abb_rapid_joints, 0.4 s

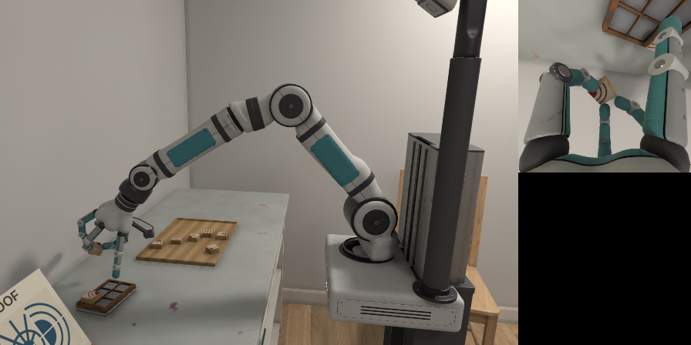R joints -8 32 91 -1 20 -39, 787 97 123, 60 7 -80, 52 72 46, 33, tips 0 -27 133, 102 -33 139, 14 19 132, -13 19 133, -102 -33 139. Torso joints 561. Base. Camera 222 977 566, 13 -96 -24, -99 -14 1
MoveAbsJ [-7.6,31.6,90.8,-1.0,20.5,-39.3], vmax, fine, tool0;
g_MoveTo 33.0;
Set_thumb [0.0,-26.5,133.3];
Set_index [101.7,-33.3,138.7];
Set_middle [13.8,19.3,132.3];
Set_ring [-13.5,19.0,133.0];
Set_little [-101.6,-33.4,138.7];
Set_torso [560.9];
Set_base [0.0,0.0,0.0];

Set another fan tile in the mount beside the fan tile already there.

MoveAbsJ [-13.9,37.7,79.2,2.1,42.9,-62.8], vmax, fine, tool0;
g_MoveTo 18.0;
Set_thumb [0.0,-21.9,130.1];
Set_index [101.4,-33.2,138.9];
Set_middle [14.5,16.2,131.2];
Set_ring [-13.6,15.2,131.2];
Set_little [-101.4,-33.2,138.9];
